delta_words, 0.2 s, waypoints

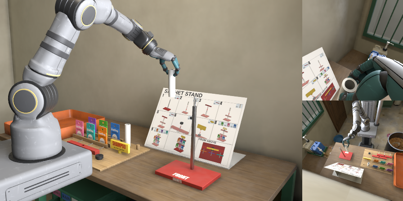R 81 107 1124, 30 85 43, 82 0 -57, 20, tips 13 21 104, 18 53 106, 3 54 105. Base. Camera 481, 0 19 98, 100 -1 0

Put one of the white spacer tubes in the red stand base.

R right 43 up 41 near 47 cw 7 close 15t501514497i499490497m500495498 B500500500
